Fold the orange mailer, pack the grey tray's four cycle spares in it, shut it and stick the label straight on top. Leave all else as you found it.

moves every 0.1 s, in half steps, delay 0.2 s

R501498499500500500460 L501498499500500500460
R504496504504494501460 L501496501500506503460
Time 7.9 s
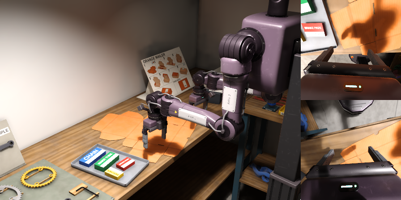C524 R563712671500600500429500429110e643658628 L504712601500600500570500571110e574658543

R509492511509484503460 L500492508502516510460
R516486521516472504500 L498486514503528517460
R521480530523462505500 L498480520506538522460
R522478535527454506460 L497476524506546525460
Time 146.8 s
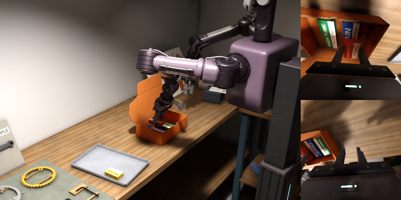C524 R553696711492599489577514563035e628598713 L508714655472594520441499419047e498612585

L500526497
L500508497
hold
hold
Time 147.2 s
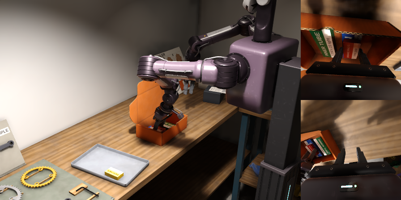C524 R553696711492599489577514563035e628598713 L508724655472594520441500419047e498616586

hold
L500500500
hold
hold
hold
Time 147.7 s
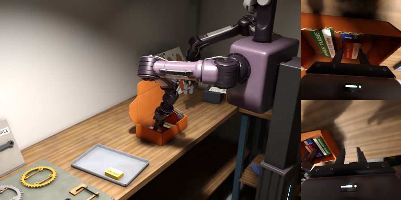C524 R553696711492599489577514563035e628598713 L508724655472594520441500419047e498616586

L501498499
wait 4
L501498499500500500513
hold
hold
hold
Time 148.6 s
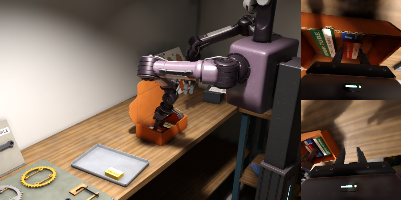C524 R553696711492599489577514563035e628598713 L508724655472594520441500419047e498616586

hold
hold
L501490496
L501476496
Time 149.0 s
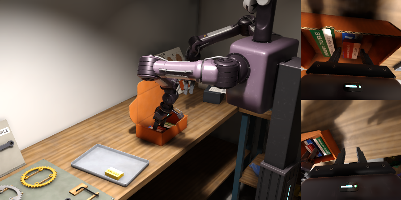C524 R553696711492599489577514563035e628598713 L508723655472594520441500419060e498616586

L500454494
L498430493
L489430476
L472454449
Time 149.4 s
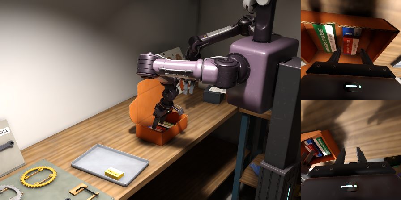C524 R553696711492599489577514563035e628598713 L508714655472594521441500419060e497611583

L457476423500498500500
L446490405e491488396
L443498400e500490390
L445500401e508504387
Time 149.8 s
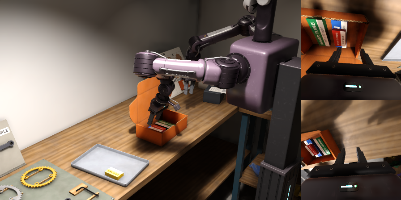C524 R553696711492599489577514563035e628598713 L499707639472594520442500419060e495606564

L448502401e518526379
L449506400500498500500
L450508398500496500500
L452510400
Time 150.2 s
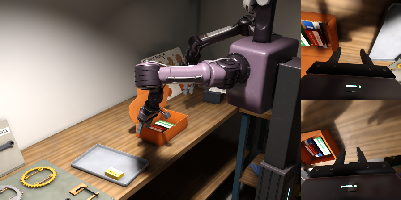C524 R553696710492599489577514563035e628598713 L487708617472594520442501418060e499610535

L453510401499496501500
L453510404
L455512405500498500500
L455514402500498500500
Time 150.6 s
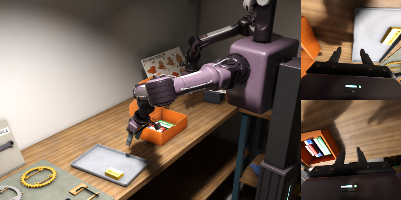C524 R553696710492599489577514563035e628598713 L475710595471594519444500417060e511614515

L455514402
L456516407
L464514422
L474510443
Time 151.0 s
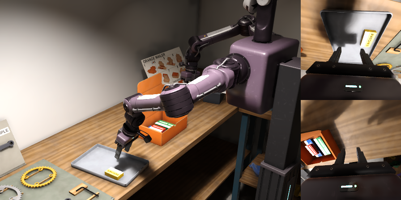C524 R553696710492599489577514563035e628598713 L465714573472594519445500416060e523616504

L486506465
L495500487
hold
hold
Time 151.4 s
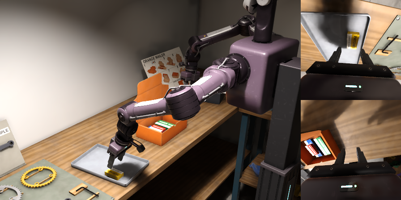C524 R553696710492599489577514563035e628598713 L460716564472594519445500416060e525616502

hold
hold
L504510498500498500494
L504522498
L503536500
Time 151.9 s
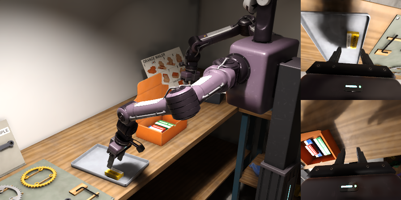C524 R553696710492599489577514563035e628598713 L460716565471594519445500416060e525616502

L501544501
L503544500
L504536498
L503518500
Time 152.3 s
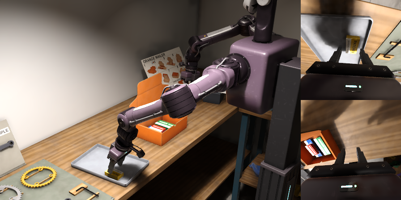C524 R553696710492599489577514563035e628598713 L460725565472594519446500416054e520615506

hold
hold
hold
L503498500
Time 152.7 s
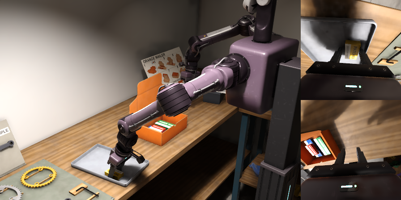C524 R553696710492599489577514563035e628598713 L460729565471594519446500416054e519615507

L503498500500500500496
hold
L503498500500500500496
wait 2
L503498500500500503496
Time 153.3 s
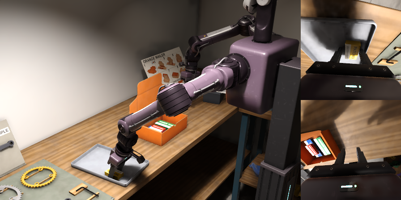C524 R553696710492599489577514563035e628598713 L460729565472594519446500416050e519615507

hold
L503498500500500500496
hold
hold
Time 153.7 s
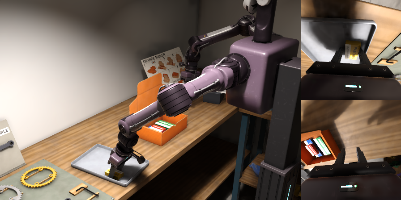C524 R553696710492599489577514563035e628598713 L460729565471594519446500416050e519615507

L503496500500500500496
hold
L503498500500500500496
hold
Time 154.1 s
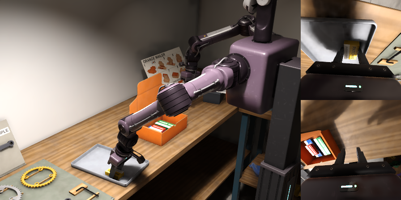C524 R553696710492599489577514563035e628598713 L460729564471594519446500416042e519615507

L503498500500500500496
L503498500500500500505
L503488500
L503472500
L506454508
L513442521
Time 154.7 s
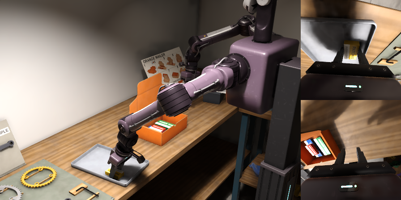C524 R553696710492599489577514563035e628598713 L460728565471594519446500416042e520615506

L525440546
L542450578500502500500
L551460600
L554470606
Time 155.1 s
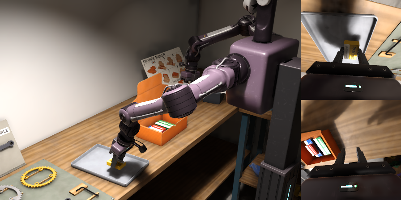C524 R553696710492599489577514563035e628598713 L464716572471594519446500416042e521615505

L553476605500502500500
L553480599
L554484597500504500500
L555484602
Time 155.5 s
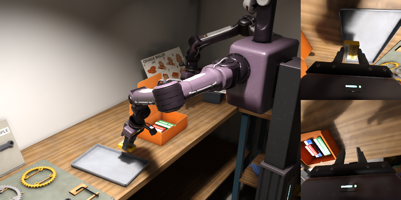C524 R553696711492599489577514563035e628598713 L476710596471594519445500417042e510614517

L555486602500502500500e444492606
L555490602500502500500
L555492596500502500500
L558494590
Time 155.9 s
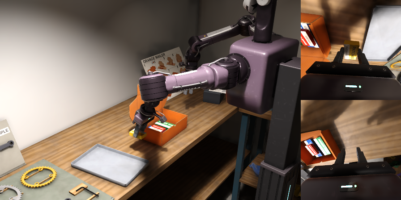C524 R553696710492599489577514563035e628598713 L487707618472594520443500418042e498613539

L558496587
L558496587e492500616
L559498586
L558498587
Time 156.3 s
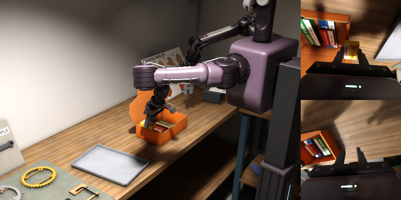C524 R553696711492599489577514563035e628598713 L500706639472594520442500418042e494613564

L558498587500502500500
L558498587
L553506578
L544522561
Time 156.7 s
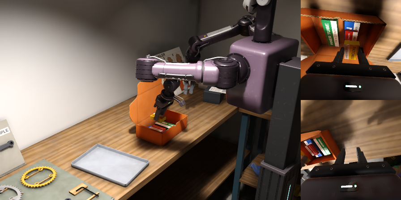C524 R553696711492599489577514563035e628598713 L512706659472594520442500419042e499615588

L528542540
L512564517e519530529
L503566500
L498548496
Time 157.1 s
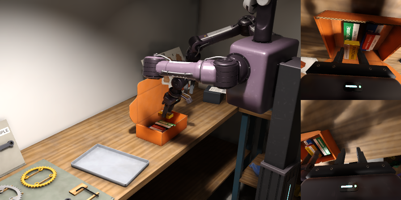C524 R553696711492599489577514563035e628598713 L521713672472594520442500419042e505621599

L500526497
hold
L501500496
hold
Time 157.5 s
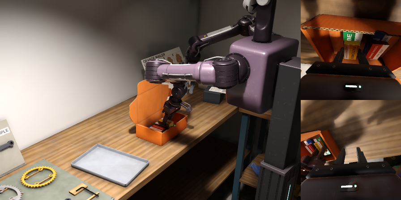C524 R553696711492599489577514563035e628598713 L520723672472594520442500419042e506624600

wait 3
L498500496
hold
L500500494
hold
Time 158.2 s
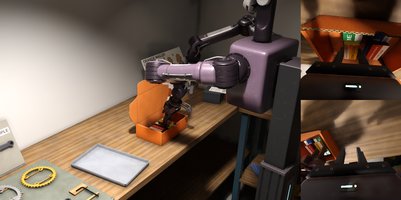C524 R553696711492599489577514563035e628598713 L520723671472594520442500419042e506624600

hold
R494492497501488501535 L500500497500500500513
R486486498502474504500 L500496497
R477480498503460508500 L500480497
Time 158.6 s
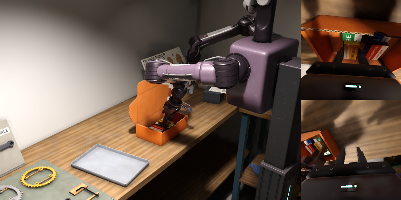C524 R553696711492599489576514564035e628598713 L520723671472594520442500419042e505624599

R473476497505448510500 L500458497
R472474498505442510500 L498436496
R472474498505442510500 L495424487
R472474498503442511500 L482438464499496499500
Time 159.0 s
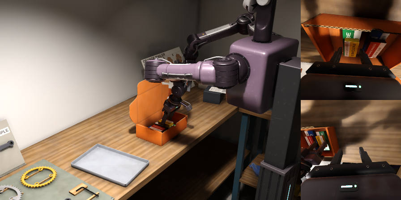C524 R547692711490599488549516586067e624594711 L520717671472594520442500419055e504620598

R470474497503442511500 L467460439498490496500
R469472498506444511500 L458478422500488494500
R470474497506442511500 L452486411501490493500e473488406
R470472497503442511500 L452490408501490493500e476484400
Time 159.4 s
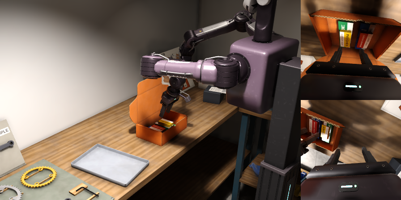C524 R541686711487598485506515599070e620590707 L515705662473595519445501416055e498615585

R472474498505444510500 L453488409500488494500
R473474499505442510500e468500484 L452488411500488494500
R473474499503442511500e467506485 L451488415498488493500
R473476499503442511500e467500480 L450484425501480487500
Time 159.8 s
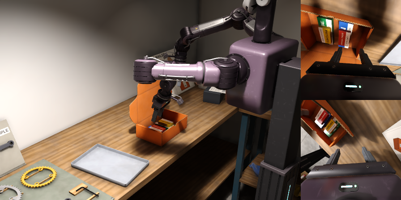C524 R533680711487598483461510592070e614587703 L504703641477596517453504412055e494612561

R475476501505444510500e464502477 L450478436505472477500
R480480498503456508500e471504481 L447474448509466470500
R489486498503470506500e477502484 L446470458510460466500
R497492500502484504500 L448468468510456463500
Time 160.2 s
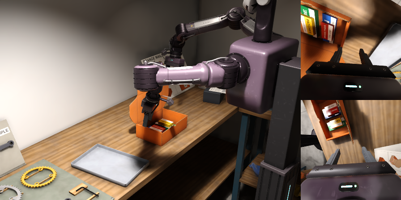C524 R527675711487597480426504567070e608586700 L492699626487598517470512405055e498611541

R503496503 L446470479510456463500
R506500503500500500500 L443474502512462464500
R504500501 L440478523512466464500
L438482540510470466500
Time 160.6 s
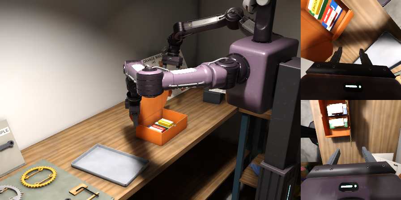C524 R526674711487597480419501559070e607586699 L479692619508597524508524403055e499611535

L439484553512472467500
L452488548511478474500
L468492533507484484500
L485494516504492493500
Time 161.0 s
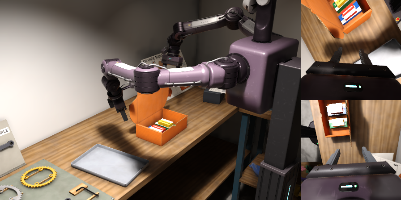C524 R525674711487597480419502559070e607586699 L465689629527589537536526410055e496612549

hold
hold
L504498498
hold
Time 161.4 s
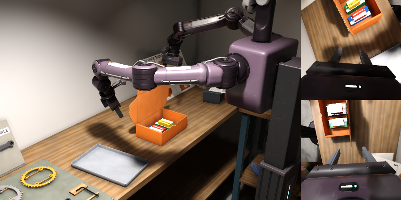C524 R525674711487597480419501559070e607586699 L461688632530587540542526413055e495613553

hold
L506498503
L507498504
L507498501
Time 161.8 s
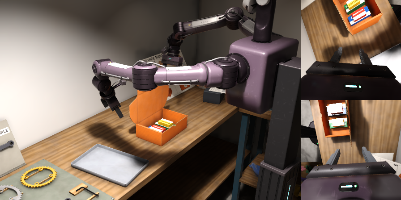C524 R525674711487597480419502559070e607586699 L461688632529587540542526413055e495613553

hold
hold
R504504498500500500460 L504498501500498500460
R500528494500500500460 L506498505500498500460
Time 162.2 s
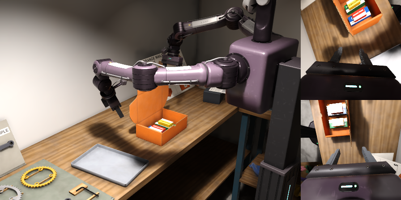C524 R525674711487597480419501559070e607586699 L461688633529587540541526413055e495613553

R495550487500500500460 L507498507500500500460
R495552487 L509498511
R497542492500500500460 L510498515500500500460
R500526494499500501460 L515498522500500500471
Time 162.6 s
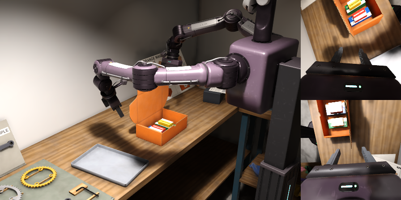C524 R524682709487597479419502559054e605591699 L462688634529587540542526413037e495613554

R504510496499500501468 L519496526
L523496522
L526498513
L528498499
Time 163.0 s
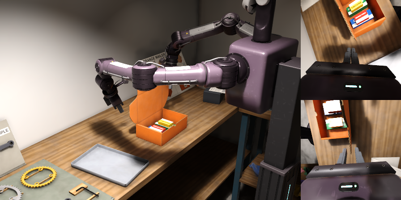C524 R524687708487597479419502559011e604593699 L465688639530587540542526413000e495613556

L531498488500498500500
R504498498 L533498482497492497500
R504498498501502501500 L536496479496486493500
R511498494501514499500 L538498480491476489500
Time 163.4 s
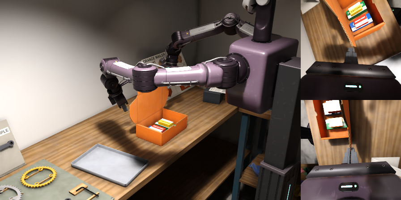C524 R524687708487597479419502559002e604593699 L470688638529587540544526414000e496614550

R517498488501532499500 L539498485488466483500
R521498481500548500500 L544498492488466483500
R523498475499558499500 L547496497490468485500
R522498471499566499500 L545498504491474486500
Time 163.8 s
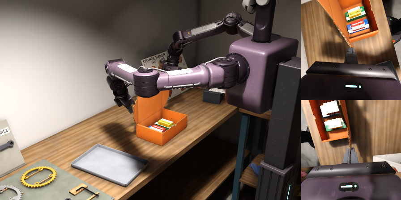C524 R525687707484597483430501572002e610593704 L477688634529587540563515424000e497616542

R519498465500570500500 L543498510494480489500e499498501
R514500461500570503500 L541500514494482492500
R513502457502570507500 L542502517494482492500
R510504454505570513500 L537504519497488494500
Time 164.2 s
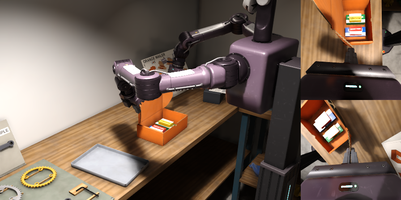C524 R530687701477597494475500597002e618595708 L487688635529587540577503436000e498616540

R508508453505568515500 L536506517
R510512454506562520500e484514496 L533510512
R509514456506556522500e477514492 L530512503
R509518462506548525500e473522491 L527516495
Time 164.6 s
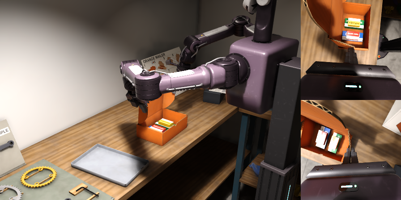C524 R532688692469594513528497596002e618599709 L494690639529587540582499442000e498617541

R510522466509538528500e471524490 L525518491
R516530471514524532500 L524522489
R522536477519508532500 L524528487
R523538481519500529500 L521530487
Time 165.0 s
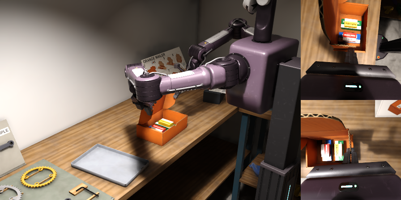C524 R533692684456584532560500580002e613603708 L499694638529587540581500442000e499619538

R521538484518500525500 L518528487
R517532485515500519500 L512524490
R512526490512498514500 L508518491
R508518494507498507500 L507510496
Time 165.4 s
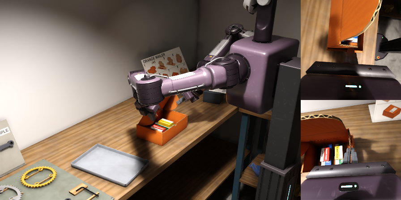C524 R537699681439565545561503579002e610611707 L503700635529587540581500442000e500620536

hold
hold
hold
L486462489492496514540
